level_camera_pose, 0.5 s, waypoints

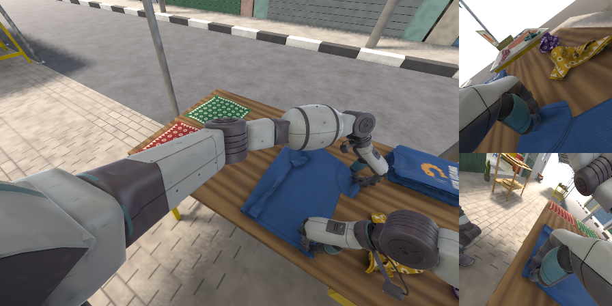R 246 596 159, 0 100 0, -84 0 55, 0, tips 21 45 154, 30 65 155, 6 63 155. L 505 598 394, 1 100 1, -83 0 56, 0, tips 22 -53 150, 30 -71 154, 6 -66 152. Base. Head 30 48. Camera 1418, 0 74 67, 100 0 0
R561649290500600500416500555000t500500500i500500500m500500500 L626650349501600501417500556000t500500500i500500500m500500500 B500500500 E500500

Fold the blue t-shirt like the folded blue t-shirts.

R562650290500600499416500555000t503532487i498481492m501491495 L626651349500600501417500556000t502482493i500516494m501505499
